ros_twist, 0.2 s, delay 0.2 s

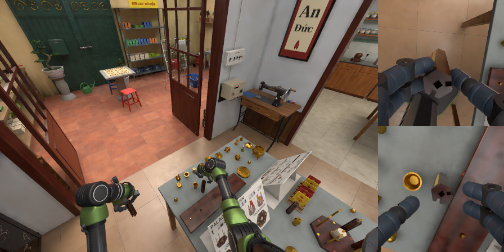R 661 -171 968, 14 -9 -99, -51 -86 1, 46, tips 0 -32 145, 12 31 146, -12 31 147. L 461 230 1156, 15 9 -98, 51 -86 0, 17, tips 0 16 146, 12 -16 146, -12 -20 146. Base. Head -6 38. Camera 121 -8 1841, 78 -9 -62, -11 -99 0

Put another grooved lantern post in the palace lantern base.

right_twist: {linear: {x: 0.000, y: 0.000, z: 0.000}, angular: {x: 0.00, y: 0.00, z: 0.00}}
right_gripper: {position: 0.046}
right_thumb: {thumb_x: 0.000, thumb_y: 0.000, thumb_z: 0.000}
right_index: {index_x: 0.000, index_y: 0.000, index_z: 0.000}
right_middle: {middle_x: 0.000, middle_y: 0.000, middle_z: 0.000}
left_twist: {linear: {x: 0.000, y: 0.000, z: 0.000}, angular: {x: 0.00, y: 0.00, z: 0.00}}
left_gripper: {position: 0.002}
left_thumb: {thumb_x: 0.000, thumb_y: 0.000, thumb_z: 0.000}
left_index: {index_x: 0.000, index_y: 0.000, index_z: 0.000}
left_middle: {middle_x: 0.000, middle_y: 0.000, middle_z: 0.000}
cmd_vel: {linear: {x: 0.000, y: 0.000}, angular: {z: 0.00}}
head: {pan: 0.00, tilt: 0.00}
